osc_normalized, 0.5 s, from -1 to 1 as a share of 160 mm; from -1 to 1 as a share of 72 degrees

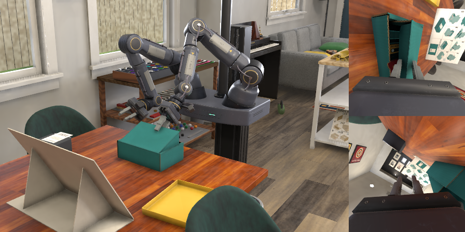R 477 -241 124, 99 -1 -11, -6 77 -64, 26. L 519 2 117, 76 -3 -65, 65 -3 76, 27. Base. Camera 1845 1018 734, -78 -55 -31, -58 82 0

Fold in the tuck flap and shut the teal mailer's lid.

[0.348, -0.411, -0.082, -0.323, -0.036, 0.057, 0.52, -0.088, 0.011, -0.029, 0.011, 0.297, 0.002, 0.09, 0.000, 0.000, 0.000]
